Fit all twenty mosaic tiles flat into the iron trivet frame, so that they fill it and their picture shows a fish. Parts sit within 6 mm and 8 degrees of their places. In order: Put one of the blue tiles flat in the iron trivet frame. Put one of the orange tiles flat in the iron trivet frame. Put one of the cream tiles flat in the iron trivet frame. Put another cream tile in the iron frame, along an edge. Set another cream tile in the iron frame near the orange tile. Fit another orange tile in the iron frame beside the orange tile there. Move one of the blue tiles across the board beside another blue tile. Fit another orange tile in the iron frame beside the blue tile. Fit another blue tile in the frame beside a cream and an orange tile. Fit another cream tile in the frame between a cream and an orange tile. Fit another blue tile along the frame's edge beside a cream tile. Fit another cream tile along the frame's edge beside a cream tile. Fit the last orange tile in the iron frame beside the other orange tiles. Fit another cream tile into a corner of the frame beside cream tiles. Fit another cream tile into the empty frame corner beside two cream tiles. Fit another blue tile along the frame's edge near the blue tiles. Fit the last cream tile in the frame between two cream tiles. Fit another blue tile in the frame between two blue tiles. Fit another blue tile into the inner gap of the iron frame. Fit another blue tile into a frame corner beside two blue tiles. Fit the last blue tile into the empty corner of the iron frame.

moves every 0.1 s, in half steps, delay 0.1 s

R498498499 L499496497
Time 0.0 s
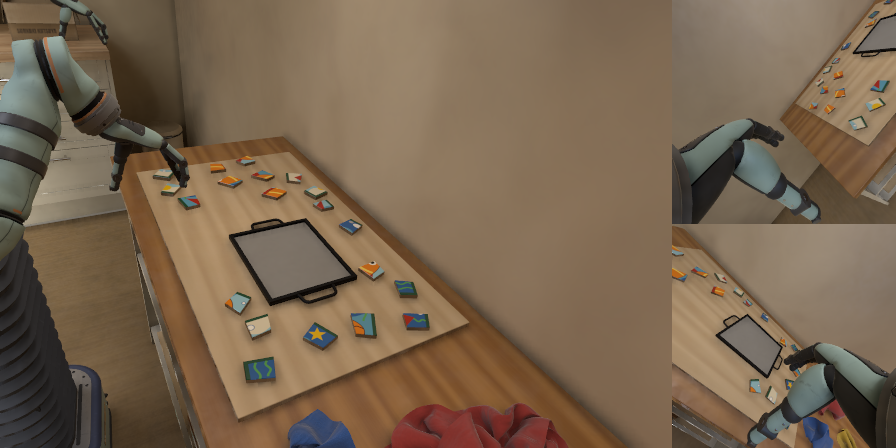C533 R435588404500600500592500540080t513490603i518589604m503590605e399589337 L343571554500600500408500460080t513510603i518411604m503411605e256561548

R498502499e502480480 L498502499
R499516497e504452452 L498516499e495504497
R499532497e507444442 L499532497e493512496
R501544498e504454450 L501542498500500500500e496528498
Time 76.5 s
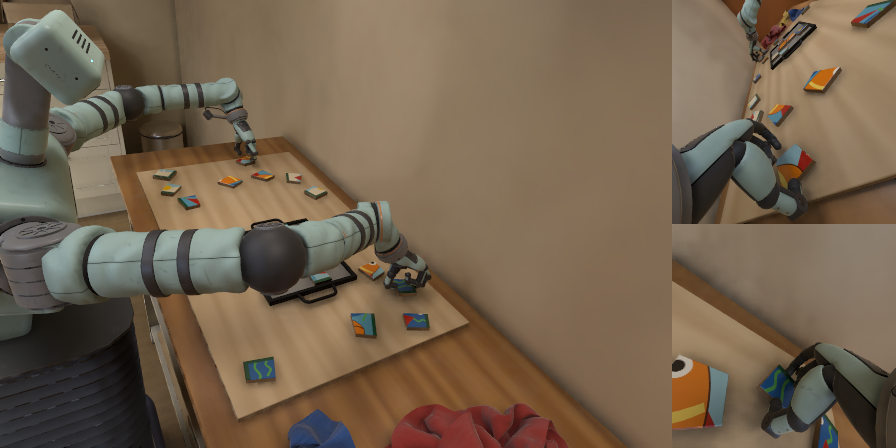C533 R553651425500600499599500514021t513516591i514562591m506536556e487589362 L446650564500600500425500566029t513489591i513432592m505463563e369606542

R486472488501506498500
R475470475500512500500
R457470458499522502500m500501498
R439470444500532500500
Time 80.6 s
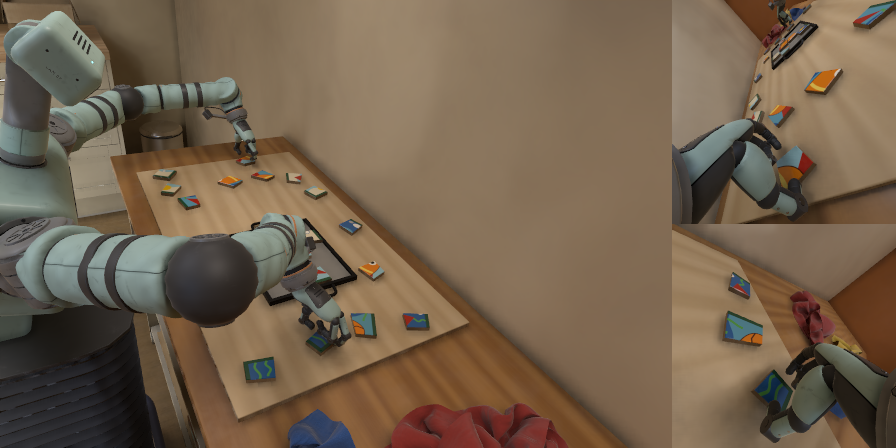C533 R510649386500600500580500440027t513512591i513566592m505536562e475574333 L446649563500600500423500564029t513490591i513432592m505463563e368606542

R535470519500462500500 L494470469500458500500
R545478527501454498500e500504496 L493472462500448500500
R548490529501450498500 L492480459500444500500
R548504529501450498500 L494488460498444499500
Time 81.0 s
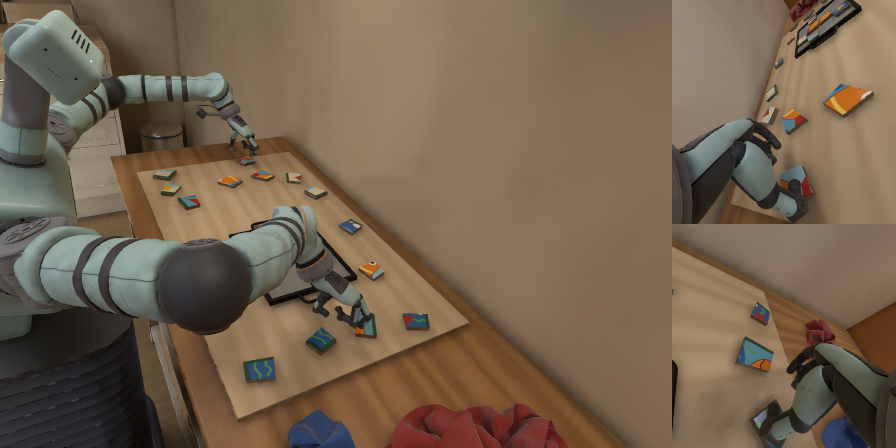C533 R518644391500600500594500466029t513510591i513568592m505536562e474575331 L445643557499600500407499535030t513490591i513431592m505463563e357600543

R546516528501450498500 L494494460498444499500
R539522524501458498500 L494496460498442499500
R526520514501472498500 L494498460500442500500
R512514507503484499500 L493496462500444500500
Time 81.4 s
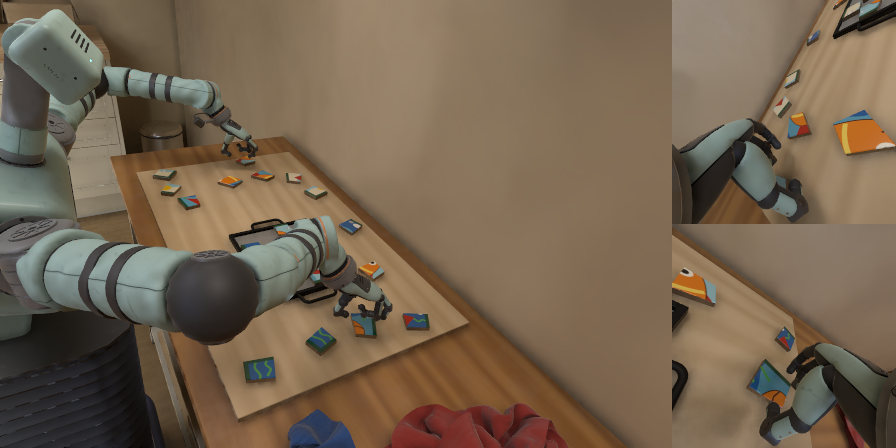C533 R528648396500600499600500499029t513510591i513568592m505536562e476578331 L444643548499600500400499492030t513490591i513431592m505463563e348593542

L493496462500442500500
L493496462500442500500
L494496460498442499500
R500498500 L494500460498442499500
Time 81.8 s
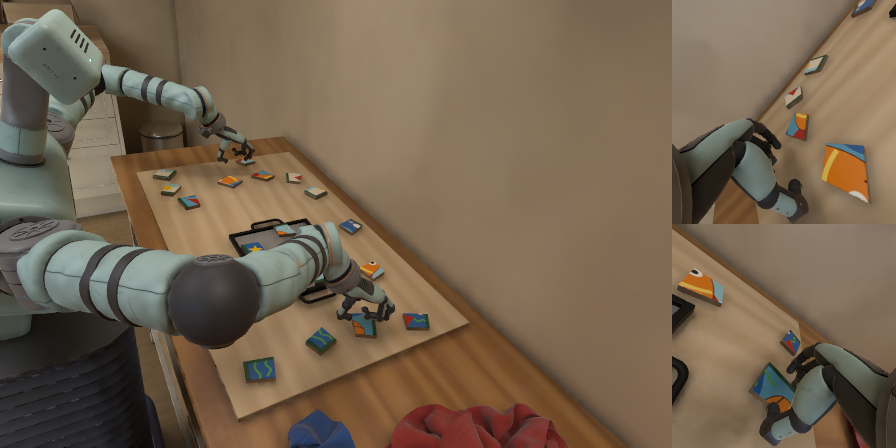C533 R529649397500600500600500504029t513510591i513568592m505536562e476580331 L442643540500600500413500451030t513490591i513431592m505463563e348590541

L494506460500442500500
L493514462500442500500
L495522463500446500500
L496522470500456500500
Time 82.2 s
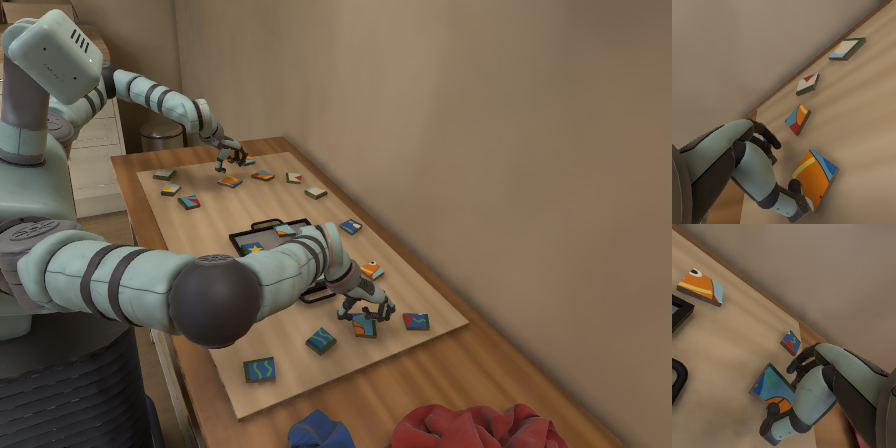C533 R529650397500600500600500503029t513510591i513568592m505536562e476580331 L441645531500600500442500419030t513490591i513431592m505463563e357592542

L495518479500468500500
L495512488500482500500
hold
L498500499500498500500
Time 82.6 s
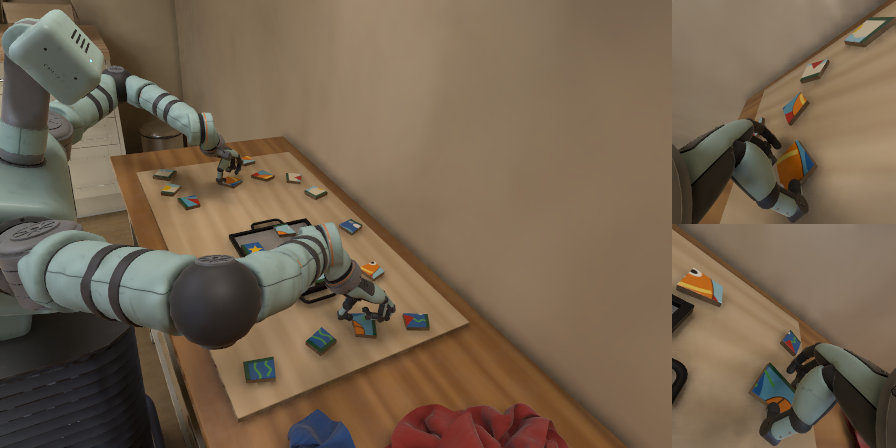C533 R529650397500600500600500503029t513510591i513568592m505536562e476580331 L441649528500600500459500409030t513490591i513431592m505463563e365594542

hold
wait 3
R497496501
L499496497
hold
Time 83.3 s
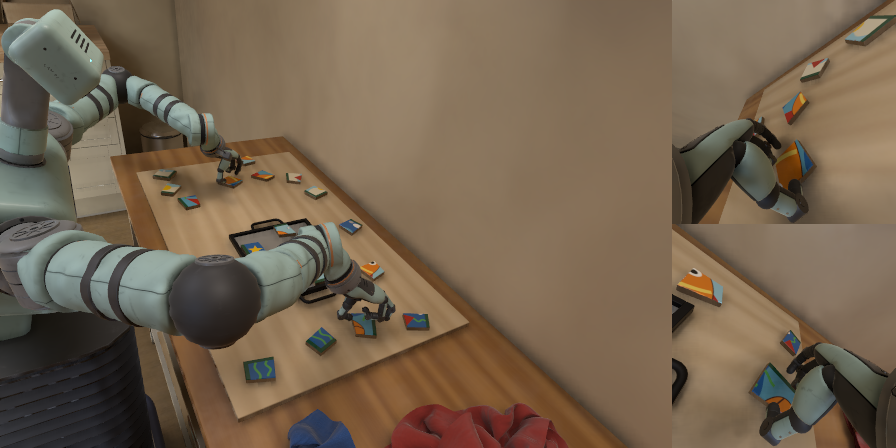C533 R529650397500600500600500503029t513510591i513568592m505536562e476580331 L441650528500600500460500408030t513490591i513431592m505463563e366594542

hold
hold
L496502498
L496508498e504502500
L497508501e508498498
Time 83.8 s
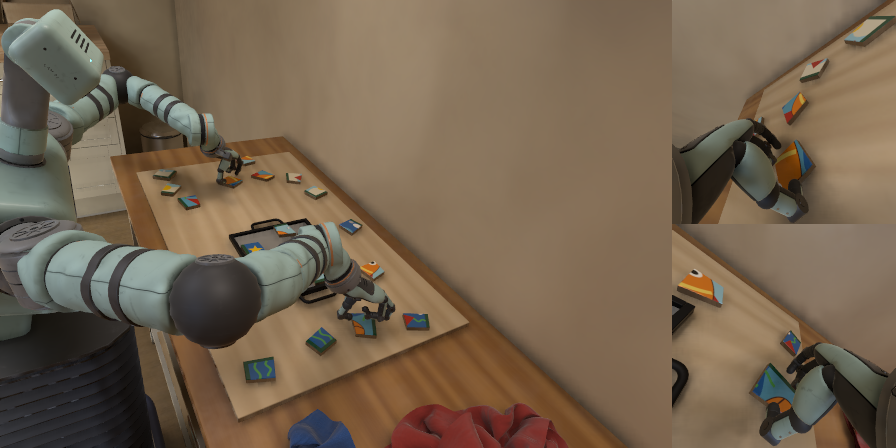C533 R529649397500600500600500503029t513510591i513568592m505536562e476580331 L441650527500600500460500408030t513490591i513431592m505463563e366594542

L499506502t500499500i500503500e504504500
L498500499t501496500i501505500
hold
Lt501495500i500500499
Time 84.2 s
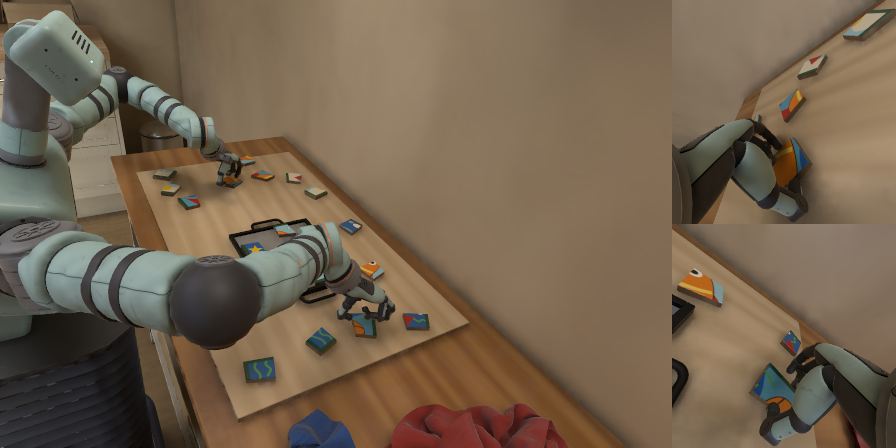C533 R529650397500600500600500503029t513510591i513568592m505536562e476580331 L441652527500600500460500408028t513489591i513433592m505463563e366594542

Lt500496500
L498498499t500499499i500503499
Lt500498499i501507499m500500498
Lt500497499i501508499m500500497
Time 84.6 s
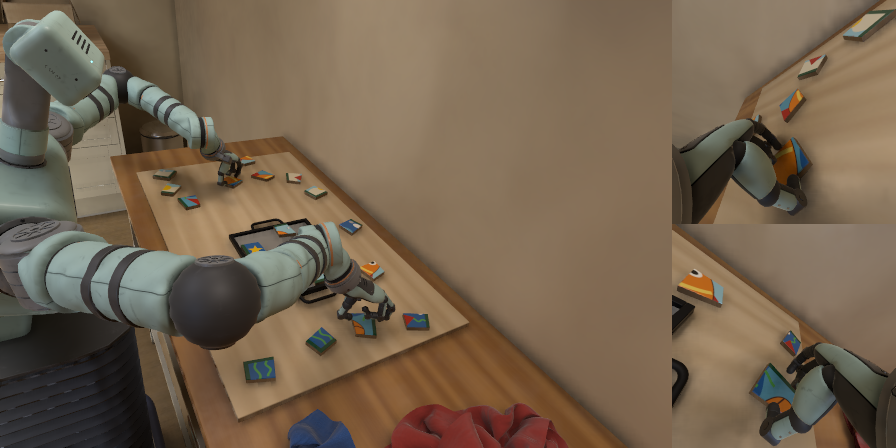C533 R529649397500600500600500503029t513510591i513568592m505536562e476580331 L441652527500600500460500408024t513486591i513433591m505463563e366594541

Lt500495499i501507499
Lt500494499i501507499m500500497
L498496499m500500497
hold
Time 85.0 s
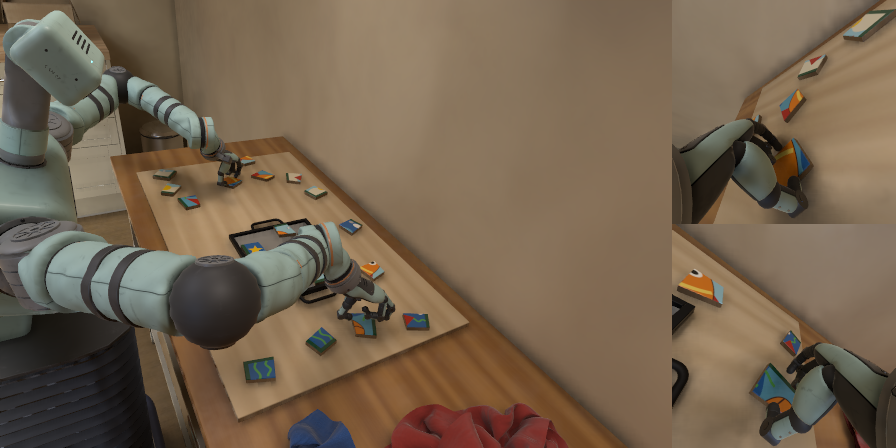C533 R529650397500600500600500503029t513510591i513568592m505536562e476580331 L441652527500600500460500408025t513487591i513435591m505463559e366594542

L498494499i501507498m500500497
hold
L498492499
L498488499m500500498
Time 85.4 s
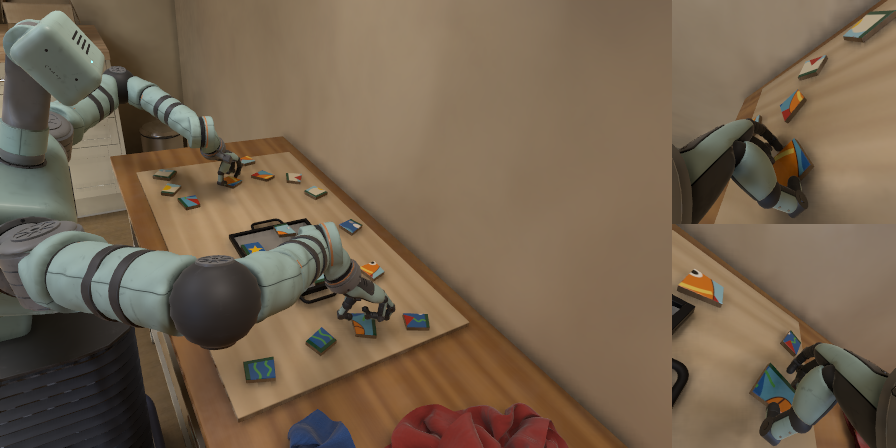C533 R529650397500600500600500503029t513510591i513568592m505536562e476580331 L441651527500600500460500408025t513487591i513436592m506463556e366594541

L499482497500502500500
L504476489500508500500
L511472476500518500500m500499498
L519470456500534500500
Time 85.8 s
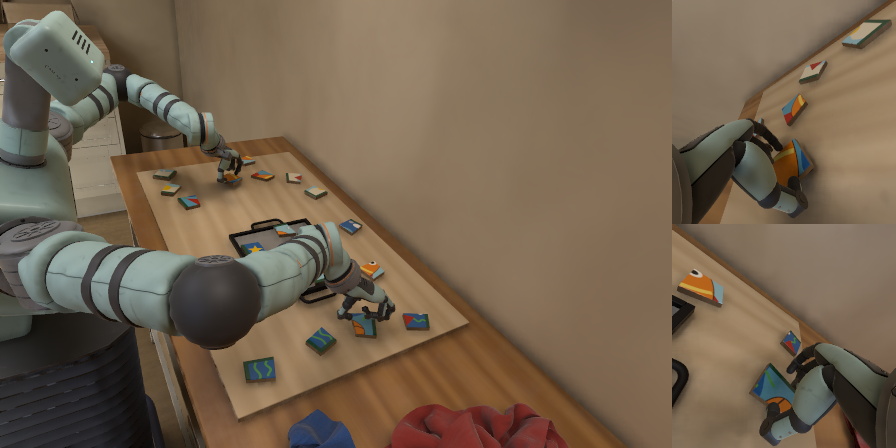C533 R529649397500600500600500503029t513510591i513568592m505536562e476580331 L442648526500600500457500410025t513487591i513436592m506463554e366593541

L528470440500548500500
L533470431500556500500
L534474430500558500500
L535484428498558499500
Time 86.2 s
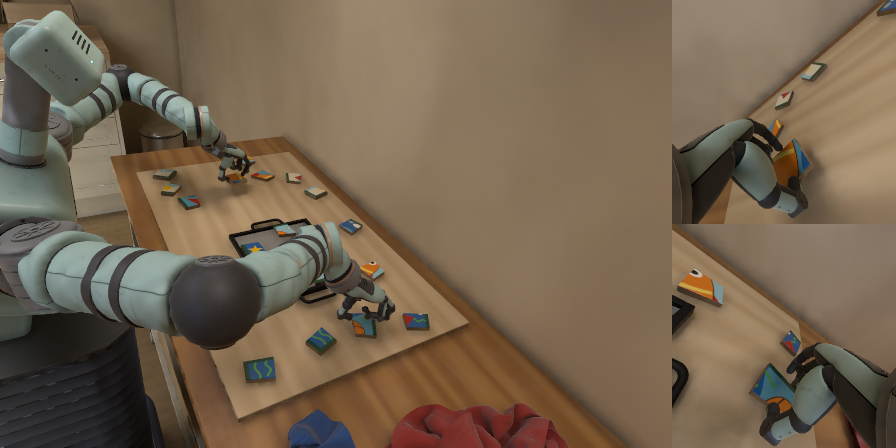C533 R529649397500600500600500503029t513510591i513568592m505536562e476580331 L448642515500600500430500429026t513487591i513436592m506462553e369592541

L534494430498558499500
L534496430498558499500
L535496428498558499500
L535498428498558499500
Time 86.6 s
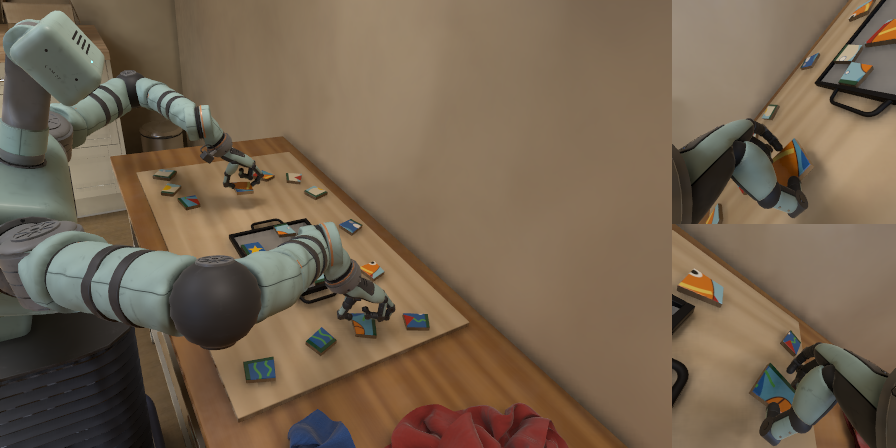C533 R529650397500600500600500503029t513510591i513568592m505536562e476580331 L456641499499600500406500466026t513487591i513436592m506462553e376596540

L534498430498560499500
L534498430498560499500
L534498430499558497500
L534498430499558497500
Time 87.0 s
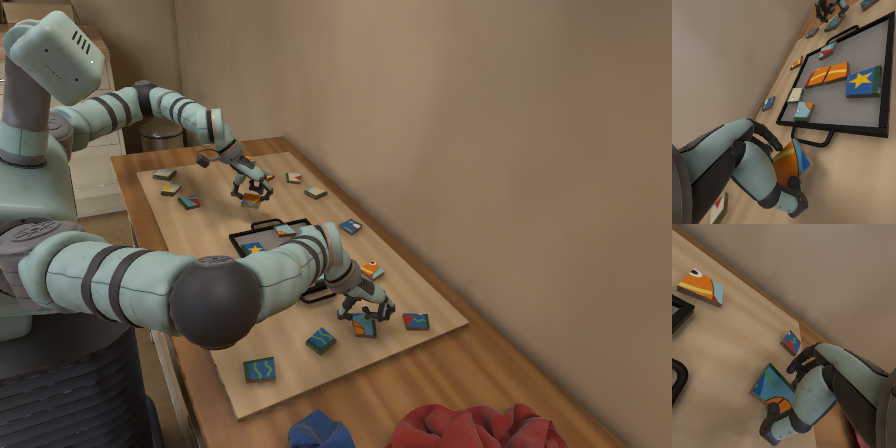C533 R529650397500600500600500503029t513510591i513568592m505536562e476580331 L464641483499600500401499510026t513487591i513436592m506462553e386601536

L534496430500558500500
L535496428500556500500
L534498430498556499500
L532506433498556499500
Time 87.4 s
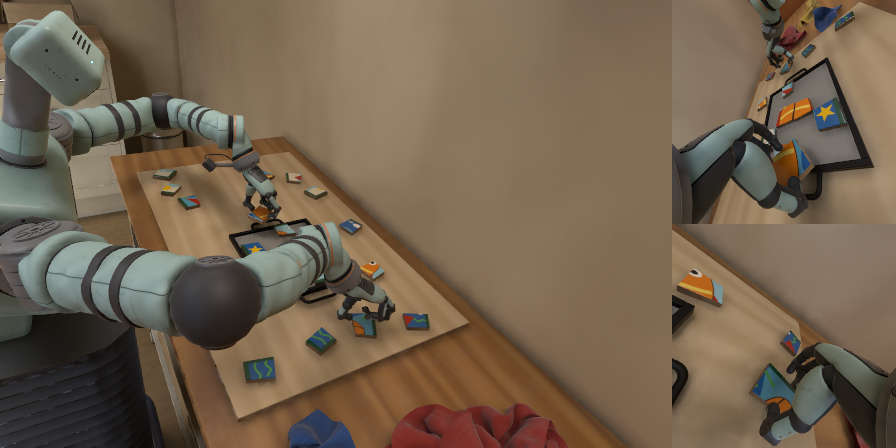C533 R529650397500600500600500503029t513510591i513568592m505536562e476580331 L472641468499600501414499552026t513487591i513436592m506462553e399605529

L529512438499552497500
L520516454499538497500
L511516472500524500500
L504508489
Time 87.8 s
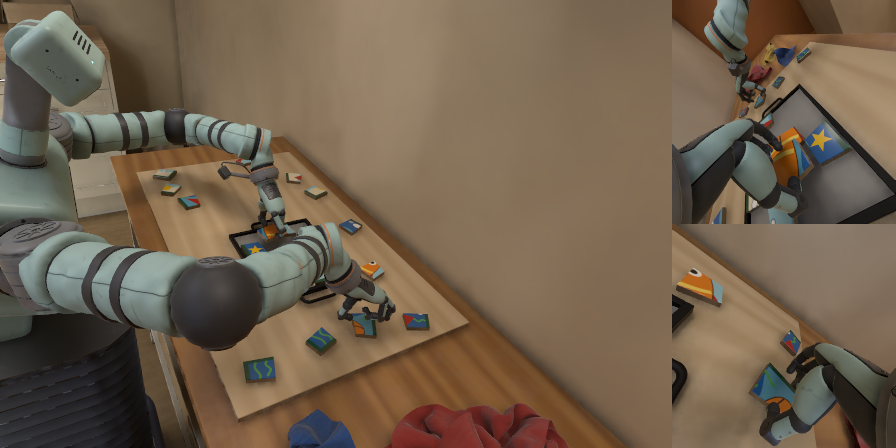C533 R529650397500600500600500503029t513510591i513568592m505536562e476580331 L479644454500600500439500579026t513487591i513436592m506462553e410611519

L499500497499502497500
hold
hold
hold
